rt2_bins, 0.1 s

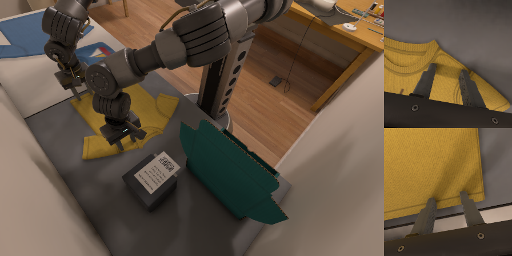R 653 -71 19, 0 0 -100, 100 7 0, 40. L 630 225 18, 0 1 -100, 100 8 0, 39. Base. Camera 718 593 625, -43 -38 -82, -77 64 10

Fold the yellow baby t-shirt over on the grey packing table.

0 128 128 127 128 128 128 162 128 128 127 128 128 128 164 128 128 128
